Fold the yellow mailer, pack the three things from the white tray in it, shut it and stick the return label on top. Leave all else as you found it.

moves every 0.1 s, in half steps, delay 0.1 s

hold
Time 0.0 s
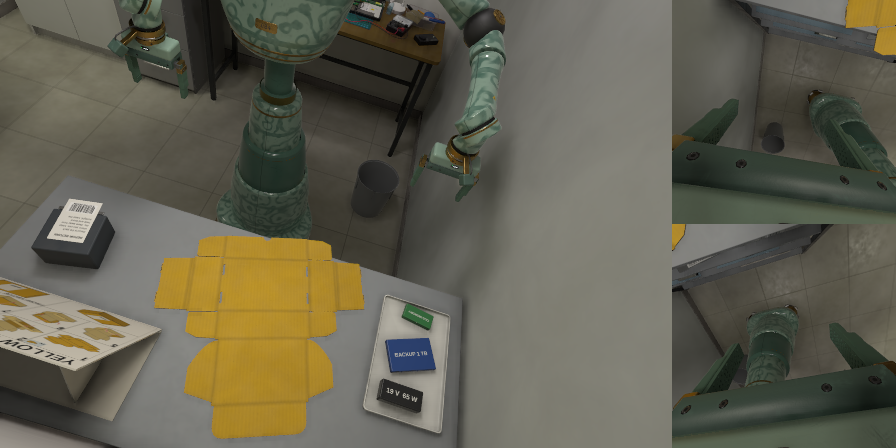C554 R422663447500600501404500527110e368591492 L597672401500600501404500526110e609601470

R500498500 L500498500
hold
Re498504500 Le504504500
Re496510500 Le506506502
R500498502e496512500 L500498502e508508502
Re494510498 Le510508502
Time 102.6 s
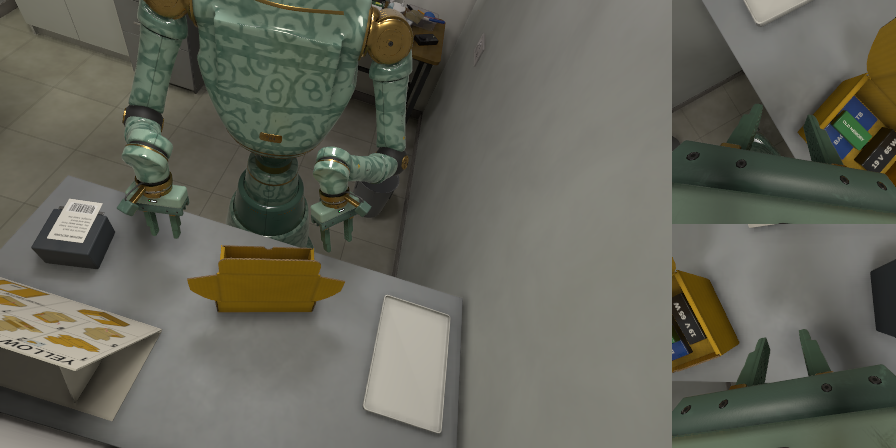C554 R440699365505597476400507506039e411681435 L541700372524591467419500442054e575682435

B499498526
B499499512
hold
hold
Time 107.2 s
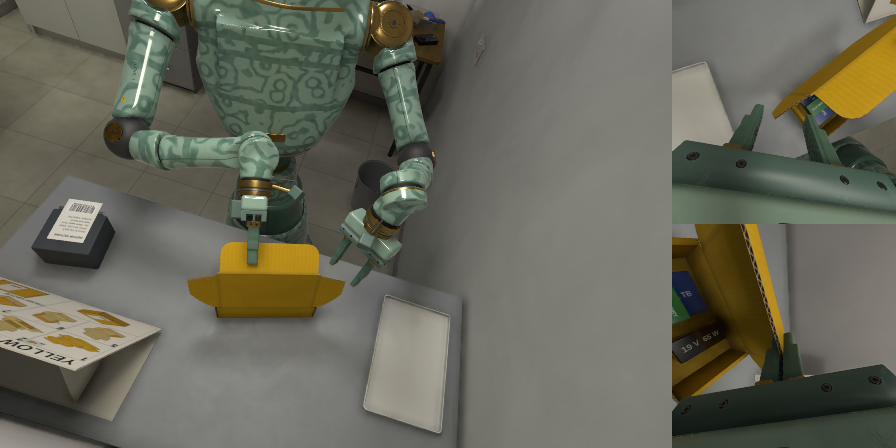C554 R490672338506552415504414449002e419658398 L536671336470591470431500572051e581656410

R496512514452500497500 L500500500
R498508510480500500500
R498502500510500502519
R500498486534502503500e512484484
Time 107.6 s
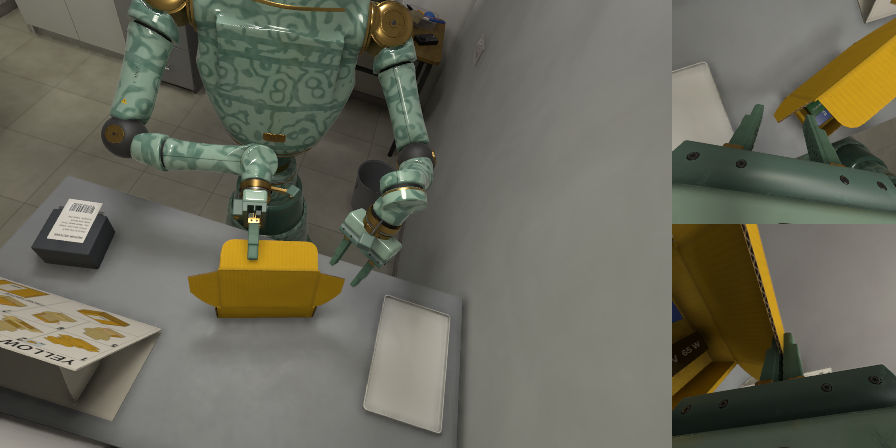C554 R490673340507528404502404473002e415662403 L536671336470591470431500572051e581656409

R499492476548502503521e521474474
R499488472554500505500
R493486476550500503500
R460484489534500501500
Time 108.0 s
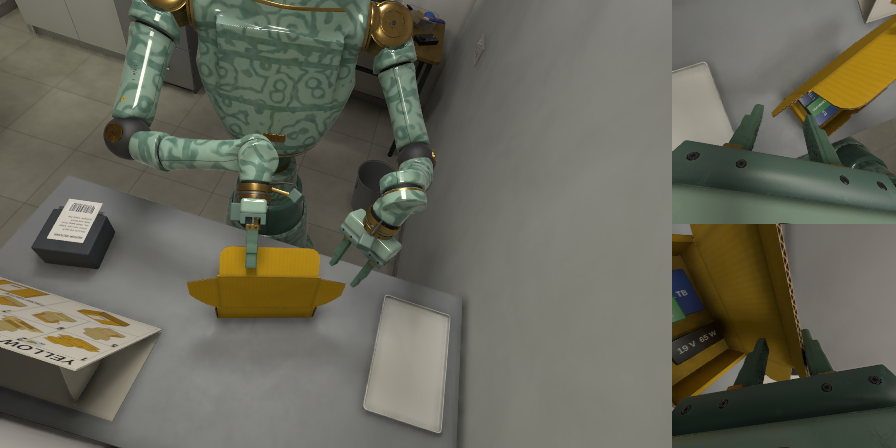C554 R490672335505559420505419441042e419658398 L536671336470591470431500572051e581656410

R422484500518500500500
R400486506510502498500
R402488506510506492504
R426496502518514482500e440486515
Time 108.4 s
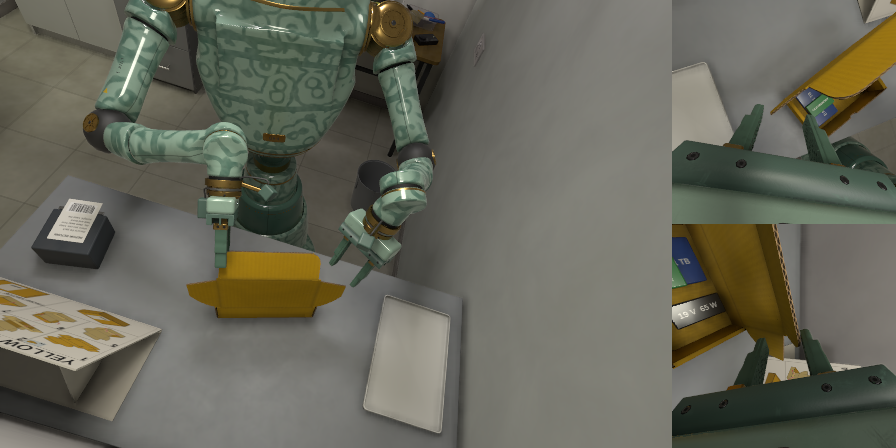C554 R474669335505570429503428430043e410655398 L536671336470591470431500572051e581656410

R454502495527520473500
R474504491533524469500
R484506492535524467500
R490506494535524467500
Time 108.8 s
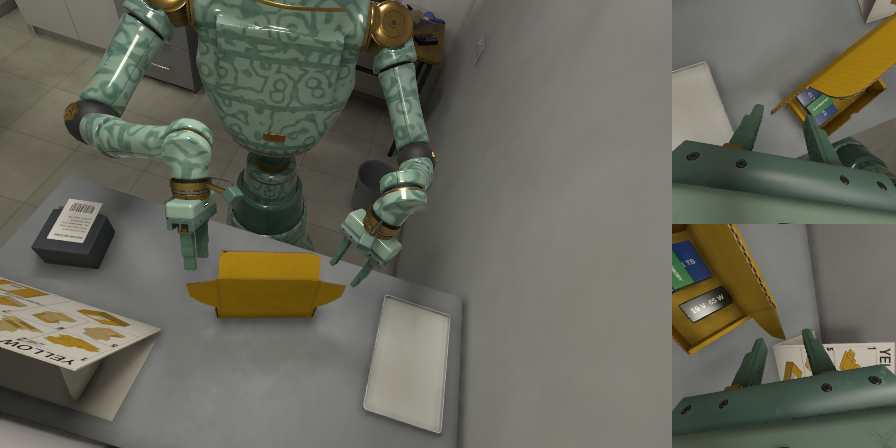C554 R465669334509580441483442420046e402652400 L536671336470591470431500572051e581656410

R494504494535524467503
R496504492533524469500
R496504492533524469503
R498504492533524467500
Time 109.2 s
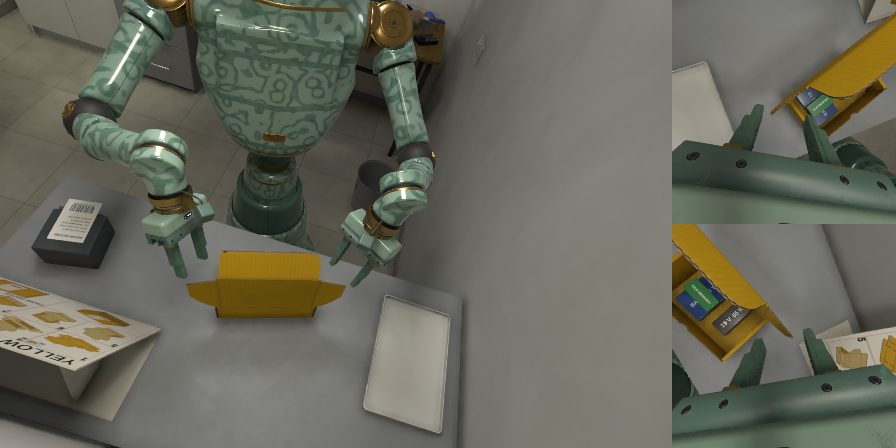C554 R463671333521589460458471414049e402650398 L536671336470591470431500572051e581656410

R498502492531522469500
R498500496520514482500
R500498500508506494500
hold
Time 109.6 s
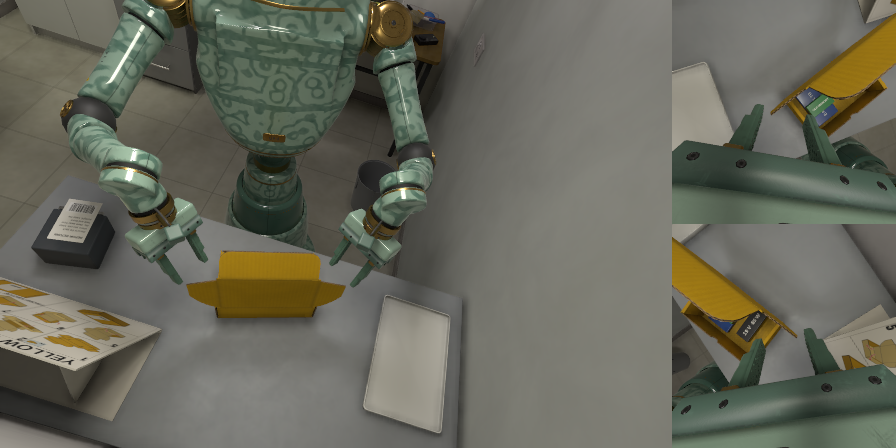C554 R463671331534591475442499419050e403648397 L536671336470591470431500572051e581656410

hold
R504518496498500500500 L496516496
R510536492 L490534492498500500500
R514544492498500500500 L488544490
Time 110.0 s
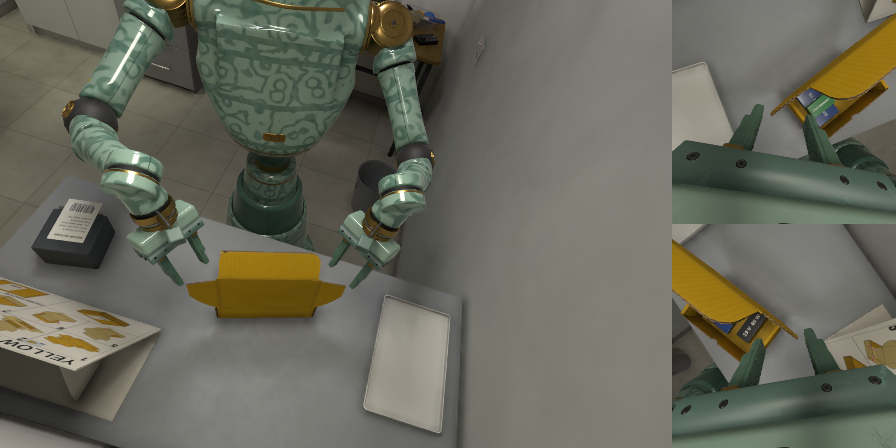C554 R463674330534591475441500419050e403649397 L535674336470591470431500572051e580657410

R514540492496500500500 L490542490496498500500
R512538496496502500500 L488538494496496500500
R512532502496506500493 L488530500498492500492
R508520512498516500500 L490518510498484500500e488522516
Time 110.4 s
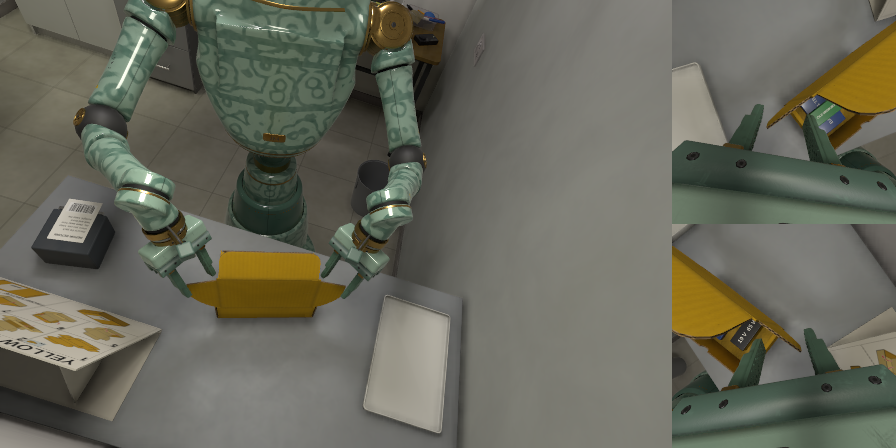C554 R466682329534590473440498420050e406653399 L533682334470590468429502571046e577661412

R504506522500524498482e496520516 L492506520498476500483
R505500528500526498500 L491500528500476502500
R507500528500522500485 L489498526500478502490
R508500520500516500500 L488498516500484500486
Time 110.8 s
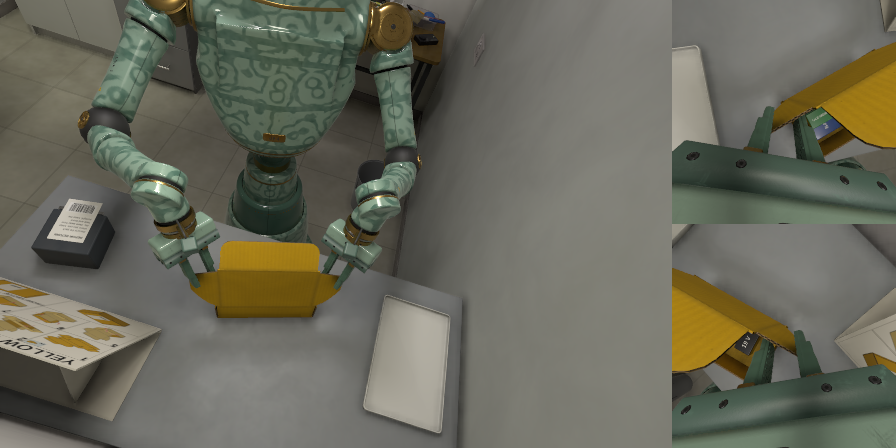C554 R468684333530590467428498430015e406657402 L531684338475590463419502559017e576666415

R504500510500512500500 L492500508500488500493
R504498504
hold
hold
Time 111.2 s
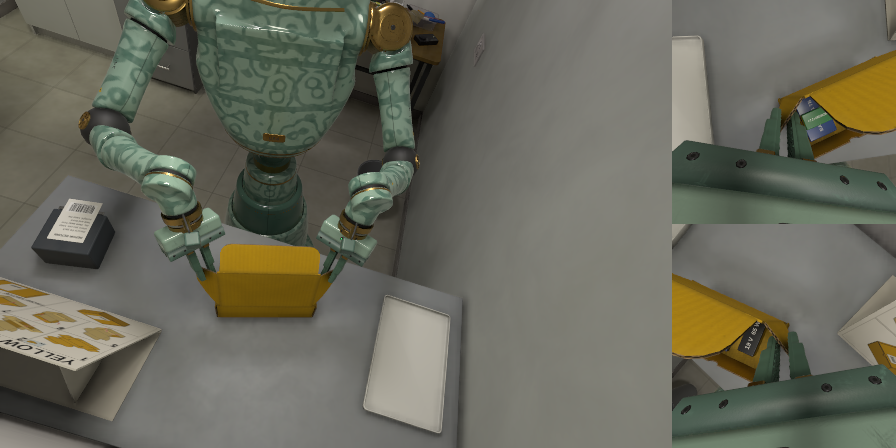C554 R468684335527590465423498436012e406658403 L530684340478590461415502553010e575667417

hold
R500498500500496500514 L502498500500504500517
R500498500500492498500 L502498500500506500500
R500500500500498498494 L500498502500502500500
R502500502500504500500 L496500504500496500485
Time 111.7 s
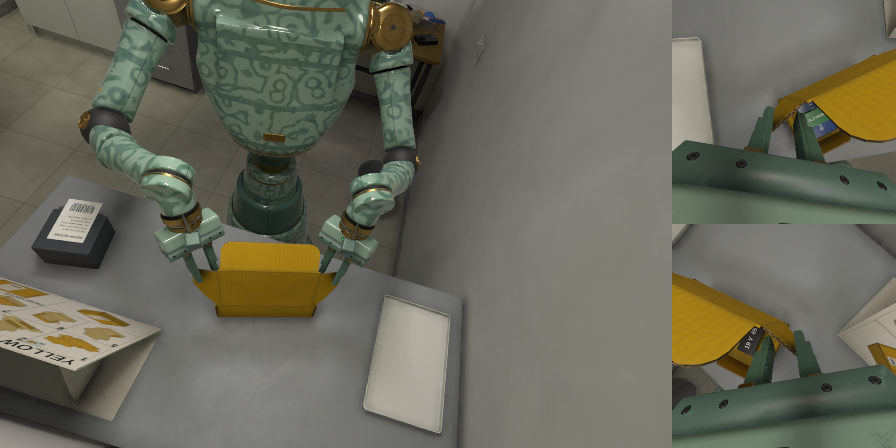C554 R468684335527590466425498434026e406658403 L530684339477590462416502555026e575667416

R500500502500506500497
R500500502500502500500
L498500500500498500500
R500500500500500500494 L498500500500498500494
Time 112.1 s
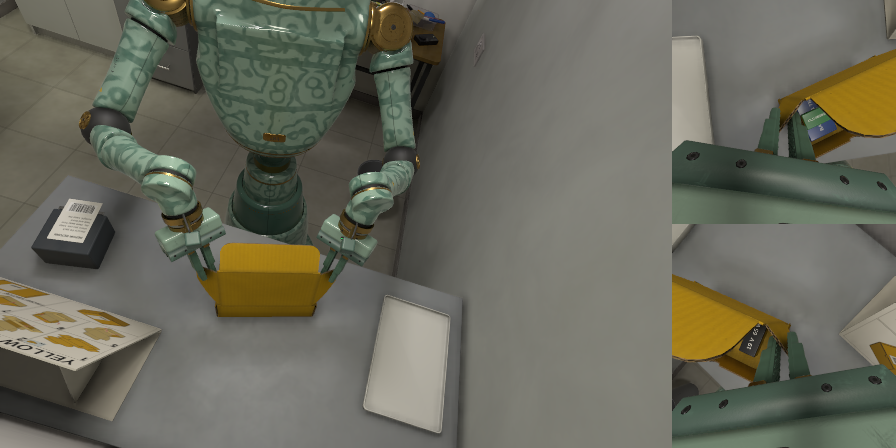C554 R469684335528590465424498435011e406658403 L530684340478590462416502554012e575667417

R500500500500500500494 L498500500500500500494
hold
L508500500
hold
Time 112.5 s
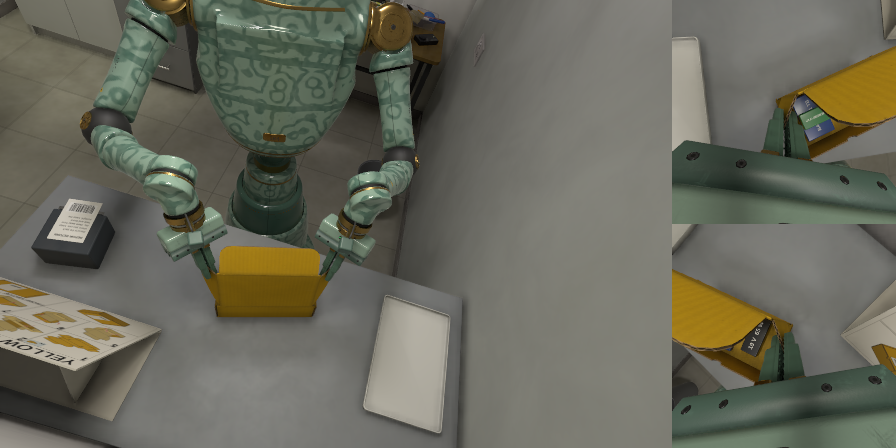C554 R470684335528590466425498434003e406658403 L529684340477590462416501554004e575667416

hold
hold
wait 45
R496500500500522500500 L502500500500478500497
R500500504500542500500 L498500502500460500500
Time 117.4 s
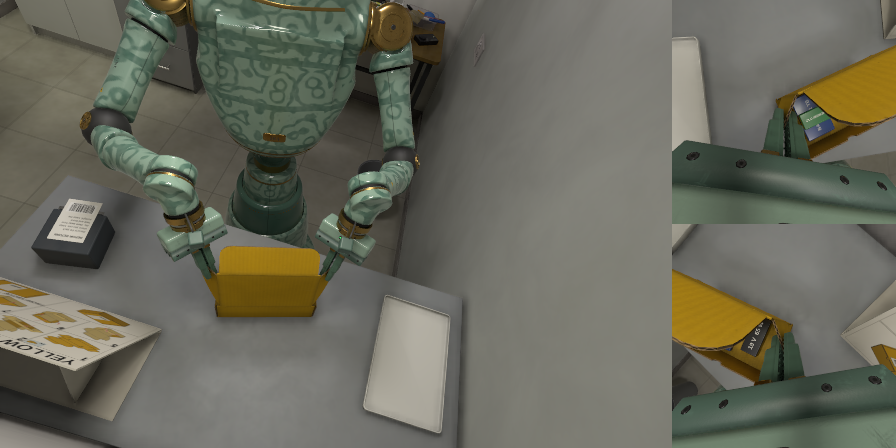C554 R470684335528590466425498434003e406658403 L529684340477590462416501554004e575667416

R502502506500550498497 L494502506498452500500
R504502506500548498500 L496502506498450502500
R506504508496548496500 L494504506494452504500
R506504510494548494506 L494504508492452504500
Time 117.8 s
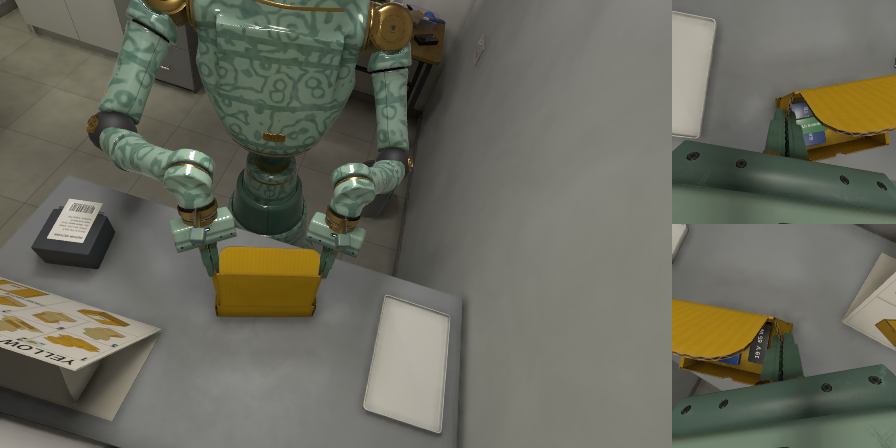C554 R472684337517589458409498459002e410660402 L526684341489589456404501527002e570669417

R508506510492548494500 L492504508490452504506
R508506510492546494500 L492506508490454504500
R508508512490542494500 L490508510488458504500
R508512516486536494500 L492510514484464502500
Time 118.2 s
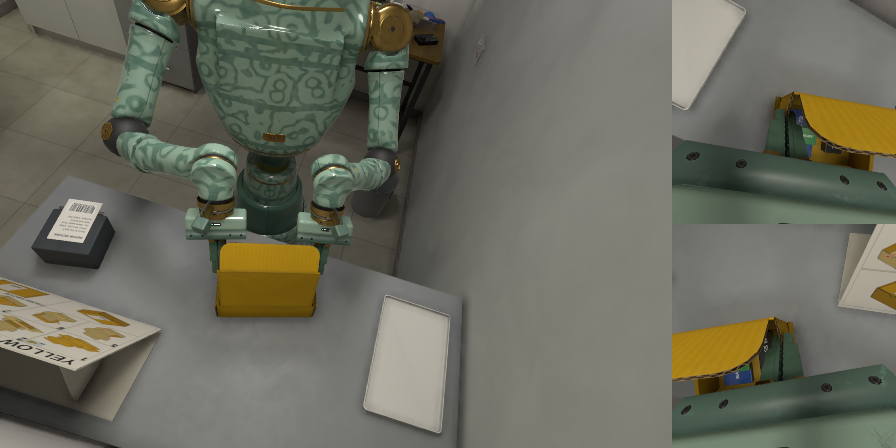C554 R474684339504586449400500491002e415664404 L524684343502586449400500495002e563673419

R504518522476522495500 L494516520474478501500
R501524528466508497500 L499522526466492499500
R499528530462500499500 L499526530462500497500
R497530528462498499500 L501528530462500495500
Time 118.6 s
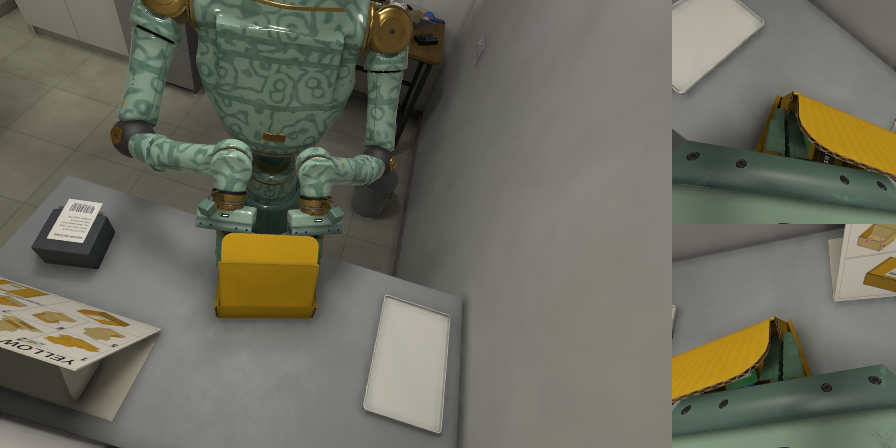C554 R474687343498574433400504508002e414670410 L523687347511574434403495478002e565678427

R497532526464498499500 L501530528462502495500
R495534526462496501500 L501532526462504493500e549500535
R495536524462496501500 L501534522462504493500e541498529
R494538520462496501500e481506524 L500536520462502493500e527500527
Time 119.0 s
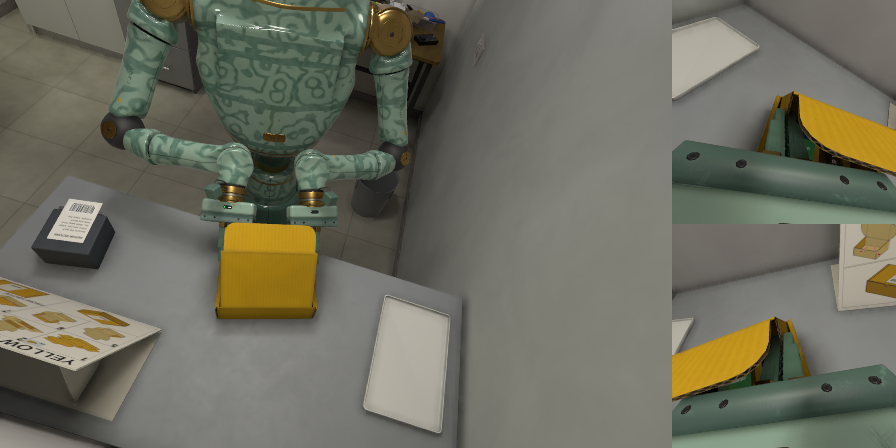C554 R474693349501550413400507503002e405673419 L523693352511550414402492482002e577679436

R496538518462498501500e491510522 L502536518462502493500
R496536516466498501500e500512520 L502534516466502493500
R498524512478498503500 L502522510478502497500
R498512506 L500508504494500498500
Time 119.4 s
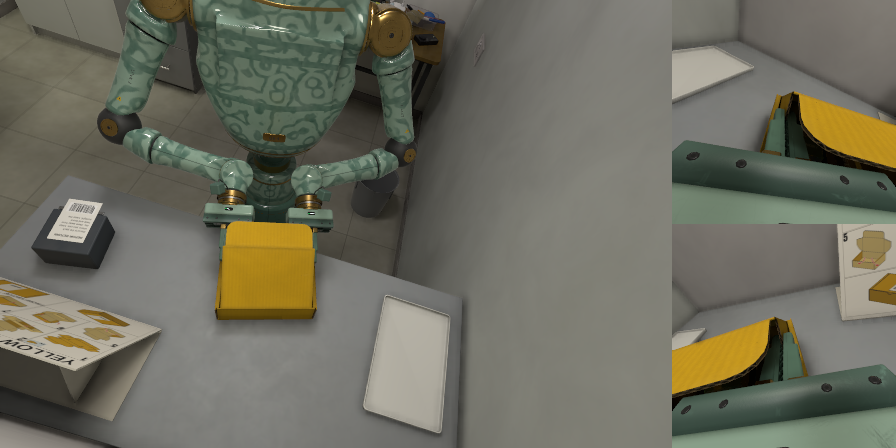C554 R473700352504522403400507498002e402674423 L522700356511522403401492488002e581679441

R498504504502502500500
hold
hold
R498504502502500500514 L500500502502500500490
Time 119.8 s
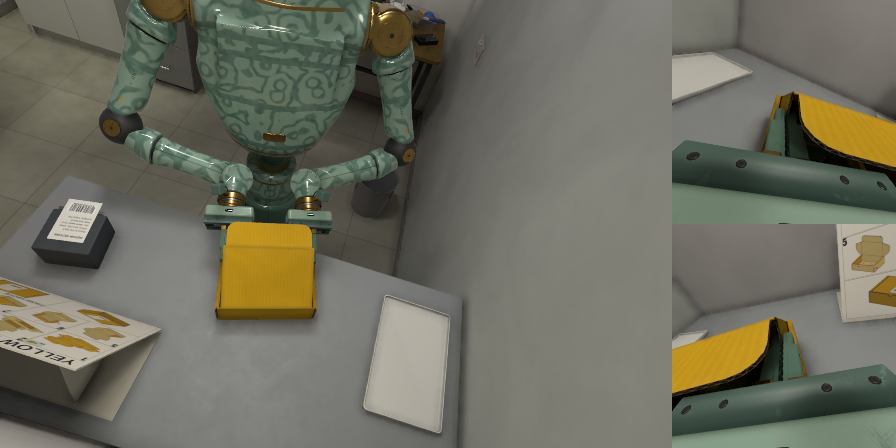C554 R473701353504518402400507497002e403675424 L523701357510519402401493488002e581680442

hold
R500500502
hold
R500498504
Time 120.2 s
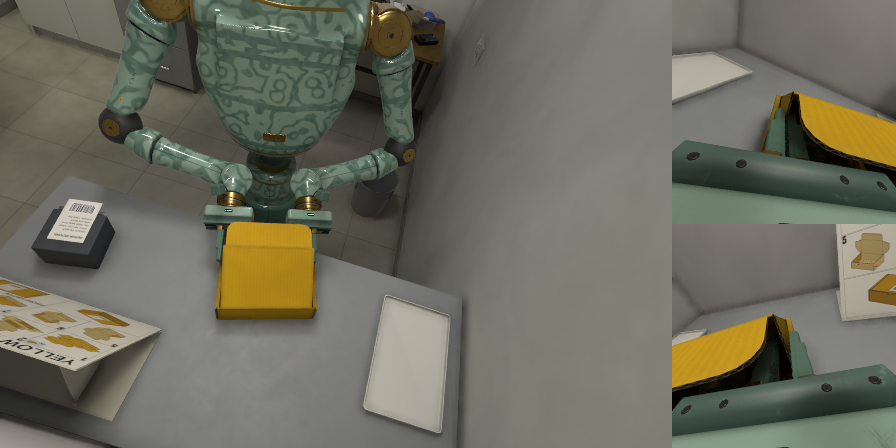C554 R473701353504519402400507497016e403675424 L522701357510519402401493488001e581679442

R496498516502490502500
R495496532502478504500
R495496538500474506500
R491494536506478506500
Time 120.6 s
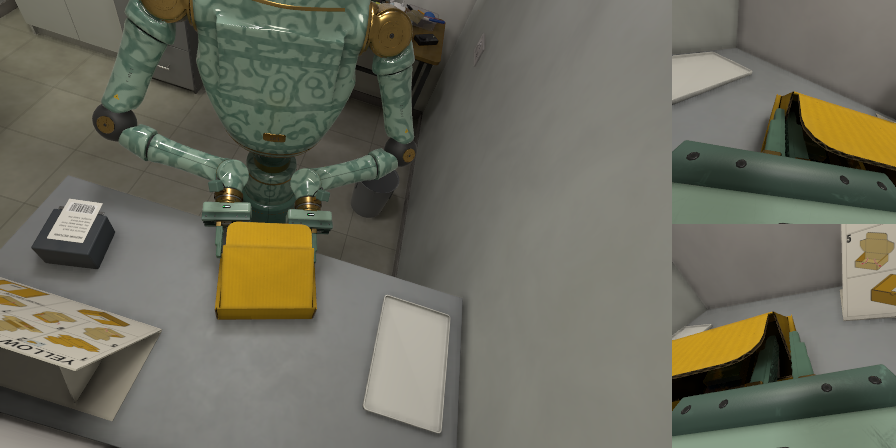C554 R473701357511520403401505490016e398673425 L522701357510519402401493488001e581679442

R468488521528492507500e448462493
R448480507552506507509e452456485
R460464495564508509500e474464479
R482448486566506506513e505484472
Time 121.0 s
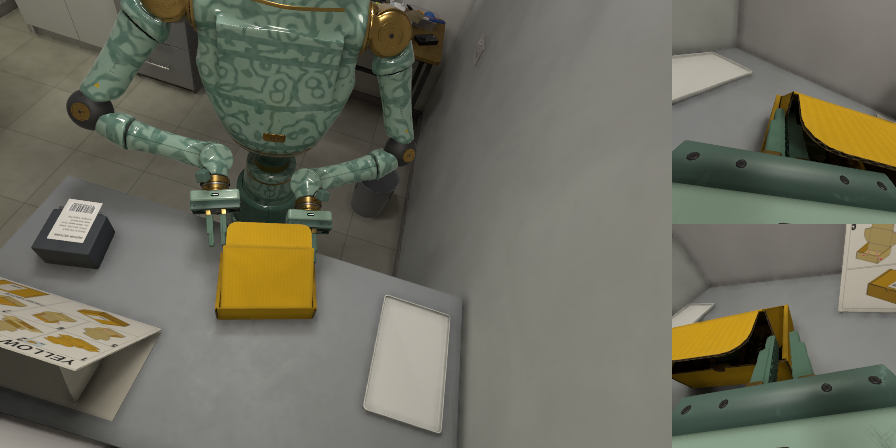C554 R466699361516539409401504484022e387665424 L522701357510519402401493488001e582680442

R498436482566502504500e537502463
R504434484566500504515e563510453
R519446476562490501500e571498438
R539470461554480495515e564480433
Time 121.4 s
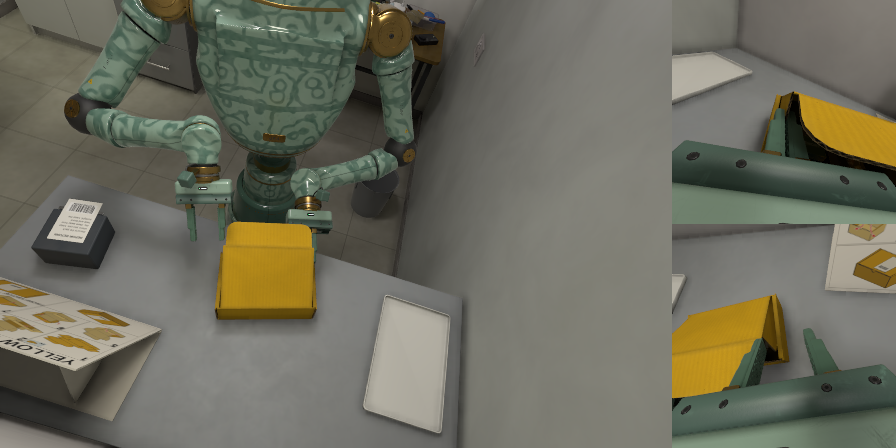C554 R464687358512577437401506489050e392664417 L522701357510519402401493488001e581680442

R557500447540472485500e557484449
R569526440523466477515
R575544440515462474500
R575548440511462474515
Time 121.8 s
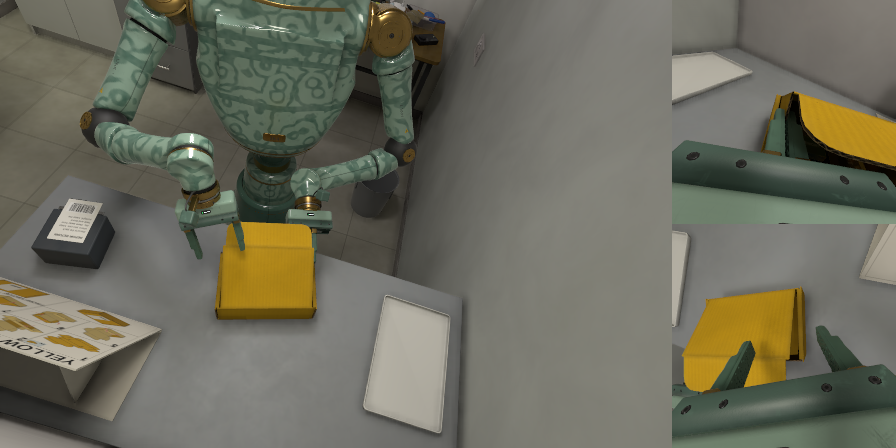C554 R475686348528590467406520473080e405662406 L522701357510519402401493488001e581679442

R573548438509462474500
R571548438509462474505
R565550455507470478500
R557550475506480486500
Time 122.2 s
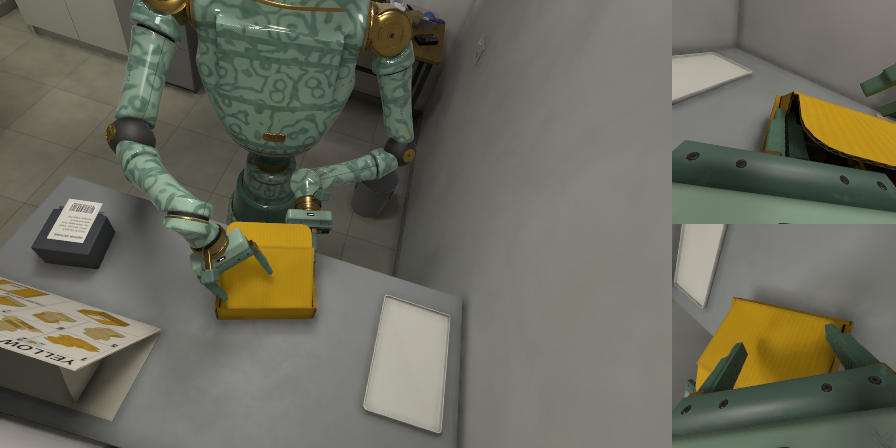C554 R490696335552585487422540451100e421661400 L522701357510519402401493488001e581680442

R538546491502490494500
R516538500 L502500500502498502514
R502526504
L500500500
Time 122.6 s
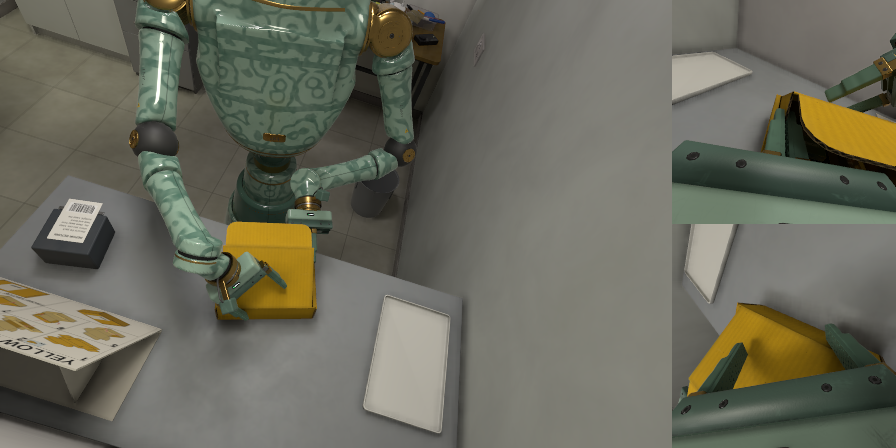C554 R499705332558581495431547445100e432659398 L523701357511519402401493488011e581680442

L500498500500500500500
hold
L500498512500508498500
L501496528502520496500
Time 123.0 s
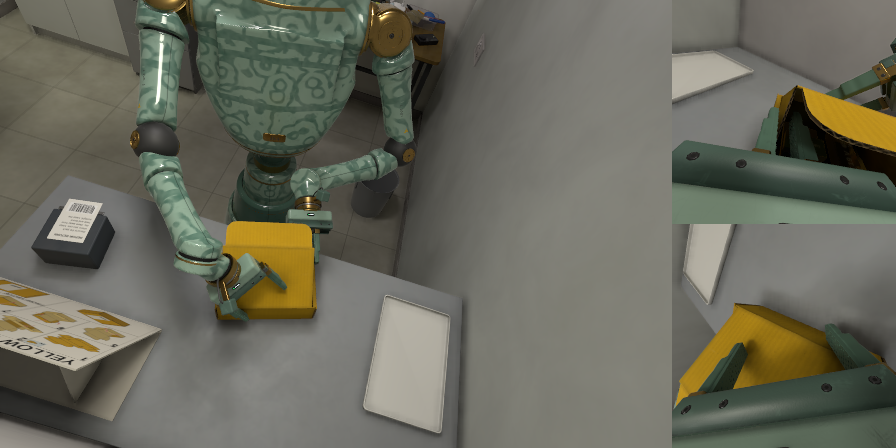C554 R499706332559581494430547446100e432659398 L523701357510520402401493488015e581680442

L501496538502526494500
L503496540502526494500
L521492530520514498500
L546484517546498499500e550466497
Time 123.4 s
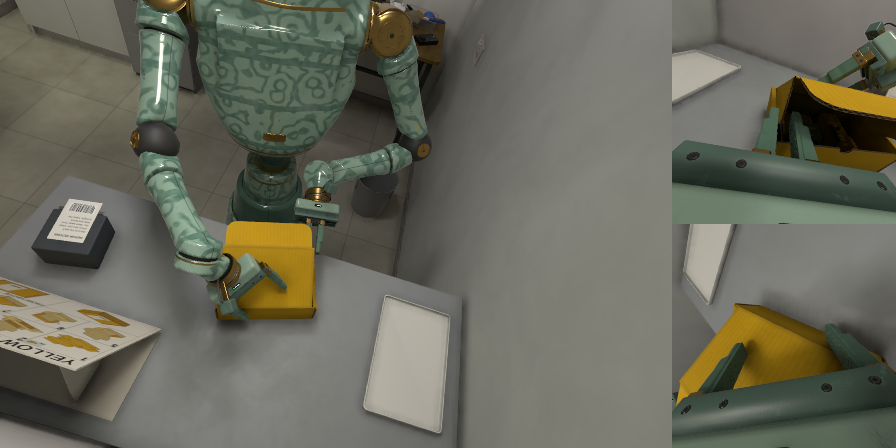C554 R499706332559581494430547446100e432659398 L523700365494522403400497505015e591675444

L546468503562490501500e526478487
L526452493566494502497e486502482
L506440486568498502500e441526469
L500434484568500504500e403536446
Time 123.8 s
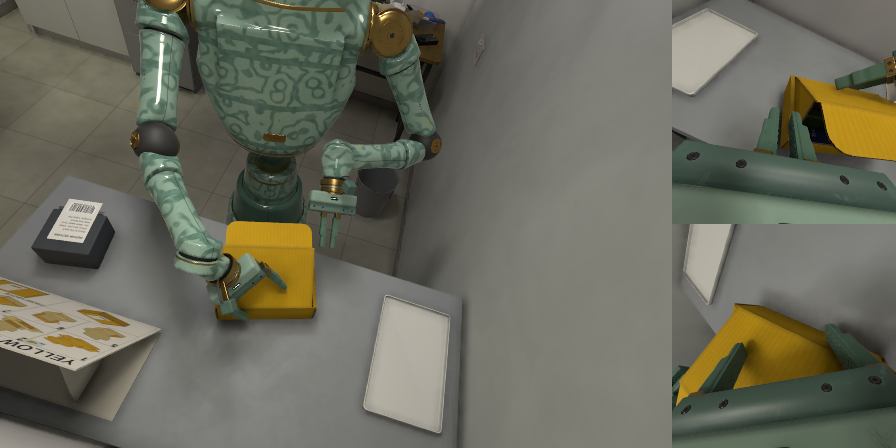C554 R499706332559581494430547446100e432660398 L531693364498561421400495499012e596671443

L484436494560502507497e392526430
L458444509546506509500
L435460525524508511500
L417482540500510514500
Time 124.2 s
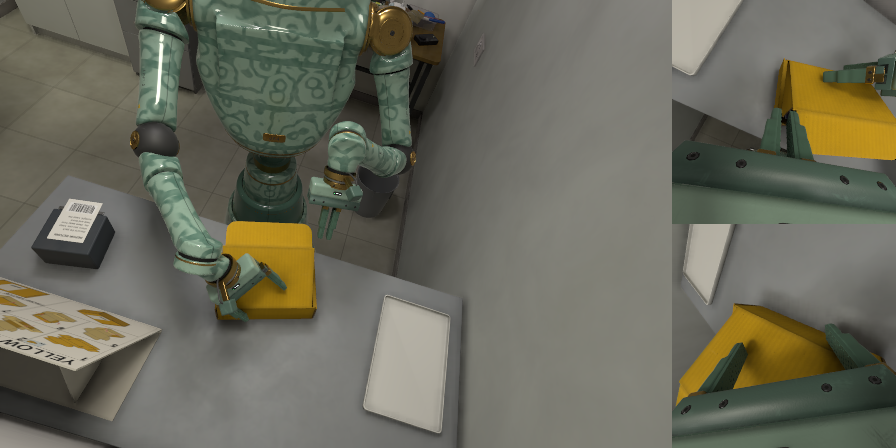C554 R499706332559581494430547446100e432659398 L526680364491586450401489500009e577676430

L409496550486510516491
L405500554482510516500
L413506544486508514500
L427518528490504508500
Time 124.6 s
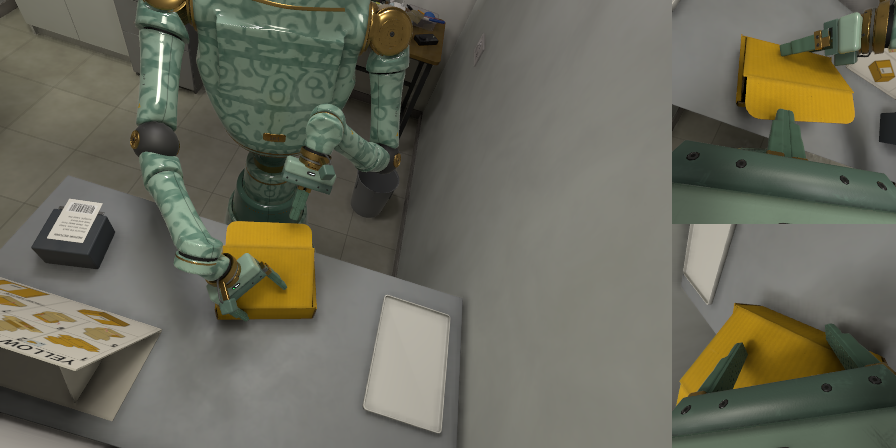C554 R499706332559581494430547446100e432659398 L506679375478580444403479508000e568680433

L452522513496502504500
L478512504
hold
hold
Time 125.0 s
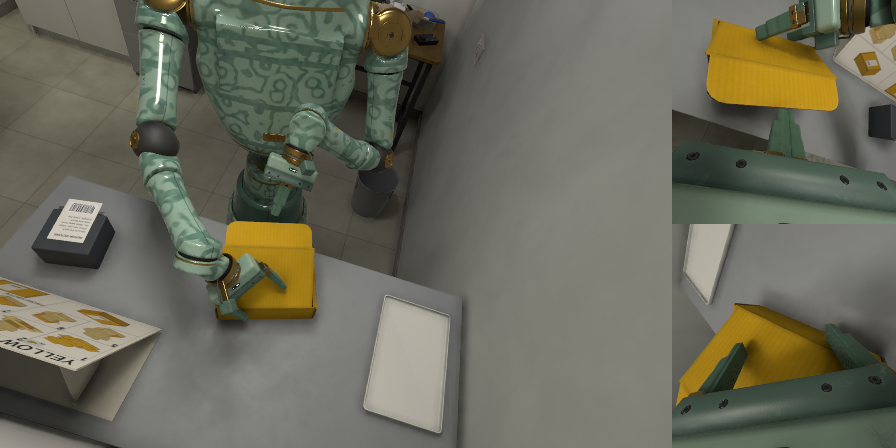C554 R499706332559581494430547446100e432659398 L498682377475578442403476510000e564682435

hold
R498500504500498502500 L500506492
R496494506500496502500 L500514484500498500500
L502514480
L502512482
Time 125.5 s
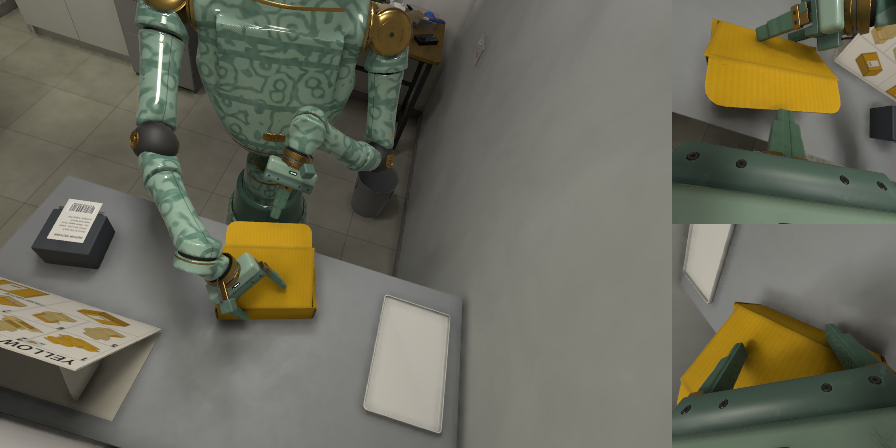C554 R498706333559581495431547445100e431659398 L498684375475578442403476510000e565682435

L502516488
L502524492
L502530490
L502532488
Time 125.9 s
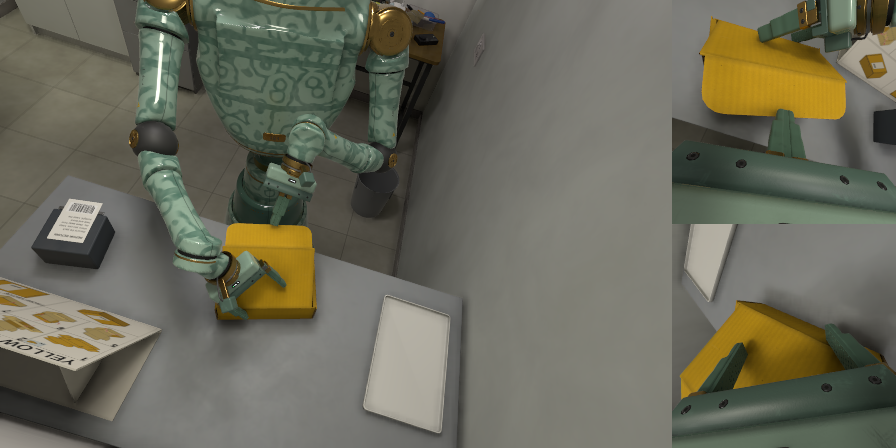C554 R498705333559581495431547445100e431659398 L498688373475578442403476510000e567681434

L502532486e518496498
L502530484
L504530482
L504528480
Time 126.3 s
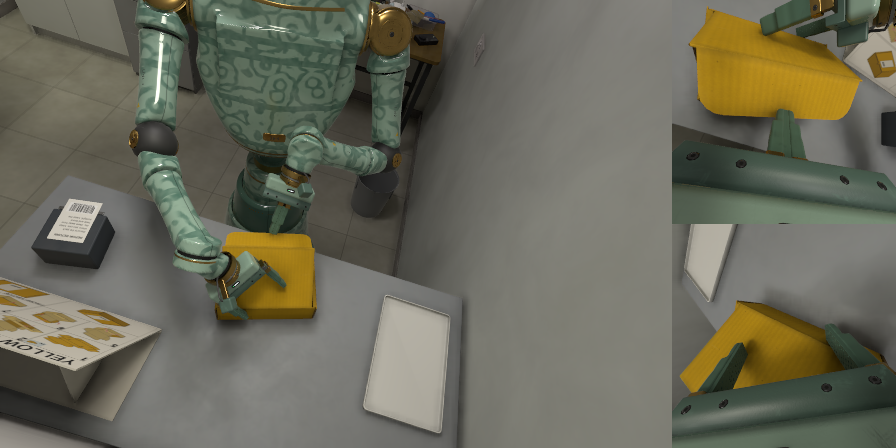C554 R498705333559581495431547445100e431659398 L498694371475578442403476510000e570680434

L503528476
L503528474504500500500
L503524472512500500500
L503518472518498500500
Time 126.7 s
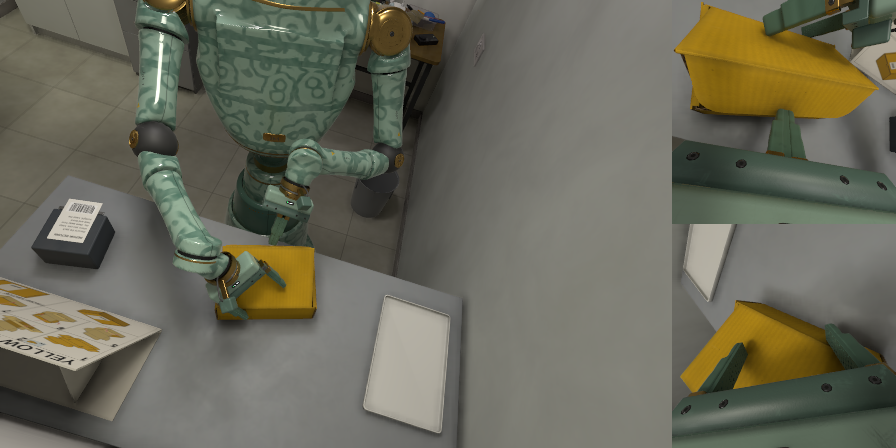C554 R498705333558581495431547445100e431659398 L498700366475578443403476510000e571680433

L504510482514498500500
hold
hold
L500500498500500500500
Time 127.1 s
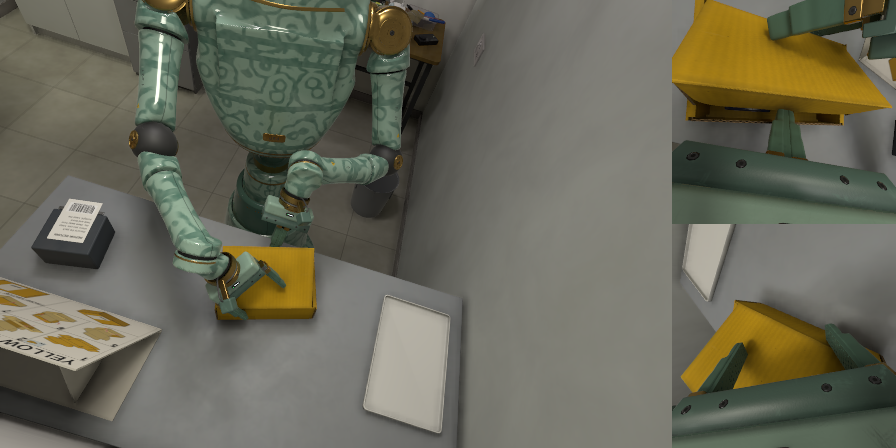C554 R498706333558581495431547445100e431659398 L499702363475583450403475507000e569678430

L500500498
hold
R500506500 L502502502500500500500
R500512498 L500504506502500500500
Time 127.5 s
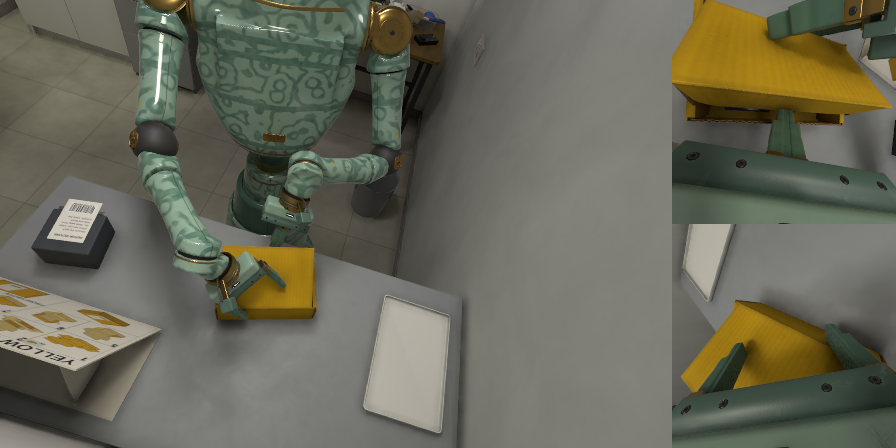C554 R498706333558581495431547445100e431659398 L499702363475583451404475507000e569678430

R500516498 L500506506
R500518500 L500506506502500500500
R498520502 L500508508504500500500
R500522502 L500506508
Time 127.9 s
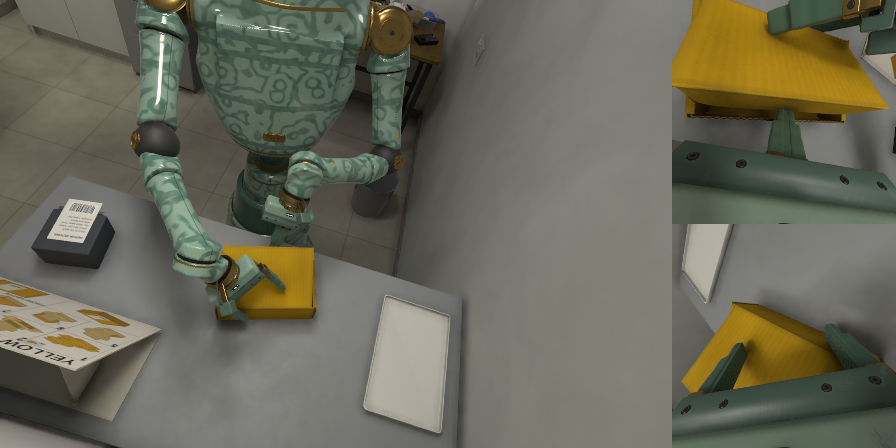C554 R498708332559581495431547445100e432659398 L499703364474584452404474507000e569679430

R500522500 L500504504502500500500
R498520500 L502500502
R498516498 L500490514
R498516498 L499478526
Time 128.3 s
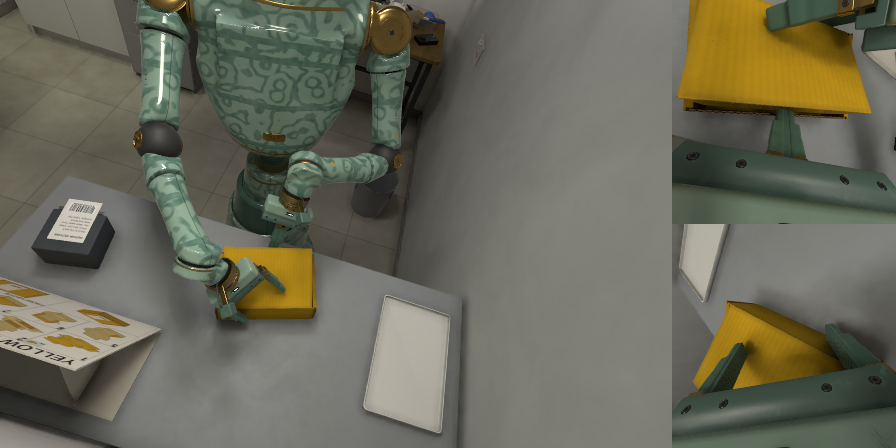C554 R498710332560580496432548445100e433659398 L499704366474585453404474507000e569679431

R498522496 L499460522
R498532496 L502452504502498500500e492492482
R498528496498502504500 L513472478512494498500
L523500459522490494500
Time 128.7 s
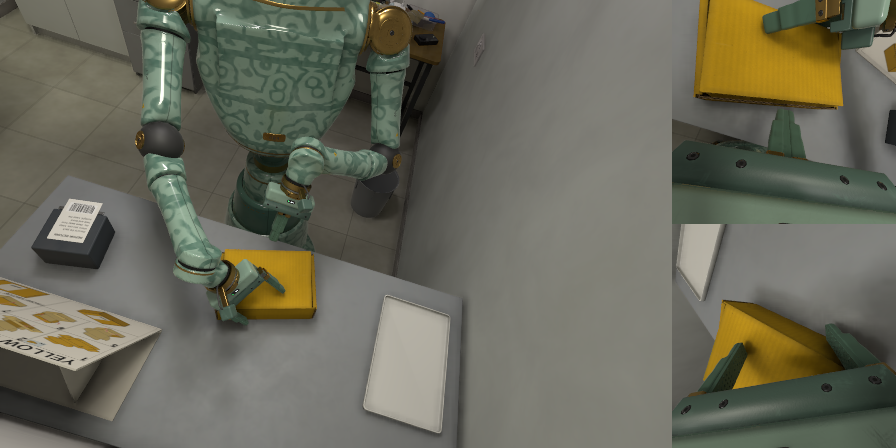C554 R498712332560580496432548444100e435659398 L499697369474585453404474506000e569679431

L527518453526488493500
L527524457524488493500
L517534476516494498500
L508542494
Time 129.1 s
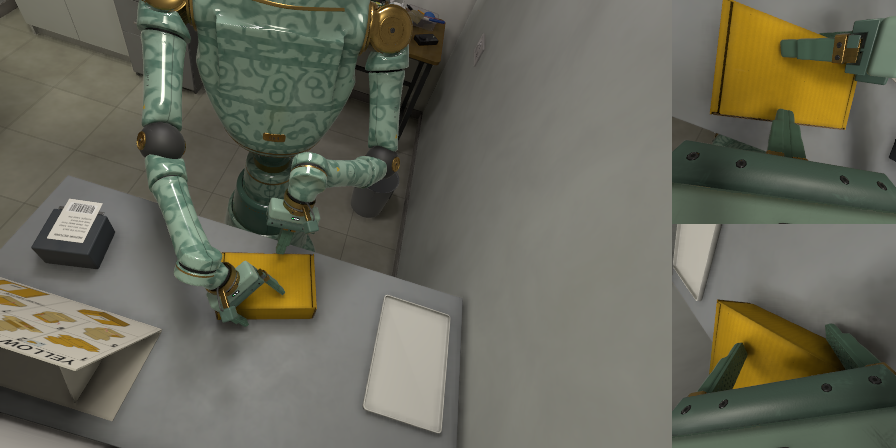C554 R498714332560580496432548444100e435659398 L504699361482592466403478494000e565675423

L502538502500500500500
L500528502
L500522500
L500520500
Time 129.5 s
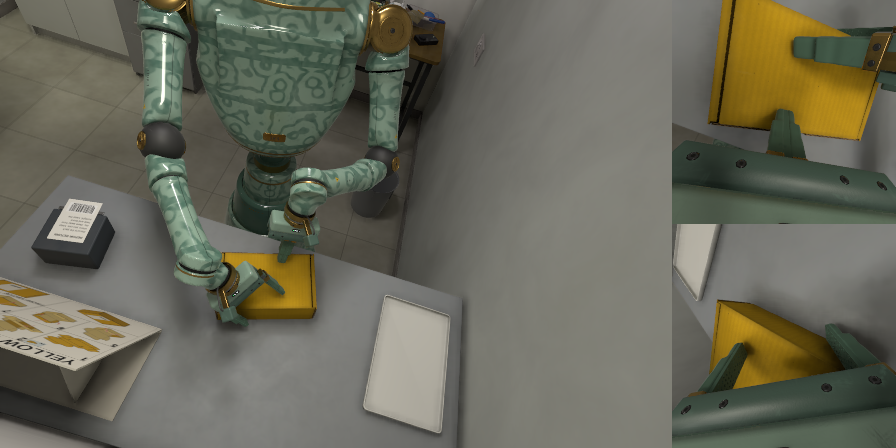C554 R498714332560580496432548444100e435659398 L505707360482593469403479493000e565676425

L500514500
hold
hold
R498464498 L500484500
